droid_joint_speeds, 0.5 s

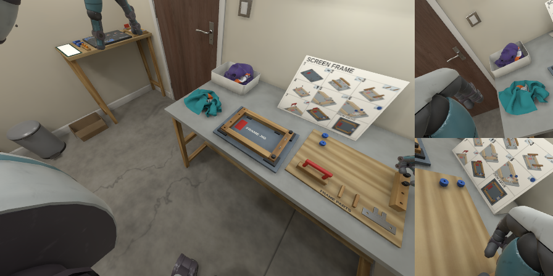R joints 80 73 -63 86 94 -46 -23, 743 -536 71, 0 0 -100, 88 47 0, 14, tips 24 34 133, 26 83 135, 9 54 93. L joints 36 79 28 119 82 -95 24, 541 517 446, 0 0 -100, -100 0 0, 119, tips 21 13 152, 30 -130 154, 6 -130 154. Torso joints 451. Base. Camera 197 35 601, 55 29 -78, 46 -89 0

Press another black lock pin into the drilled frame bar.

[-0.03, -0.03, 0.02, -0.14, 0.09, 0.00, -0.16, 0.88, 0.000, 0.000, 0.000, 0.000, 0.000, 0.000, 0.000, 0.000, 0.000, 0.00, 0.00, 0.00, 0.00, 0.00, 0.00, 0.00, 0.00, 0.000, 0.000, 0.000, 0.000, 0.000, 0.000, 0.000, 0.000, 0.000, 0.002, 0.000, 0.000, 0.000]
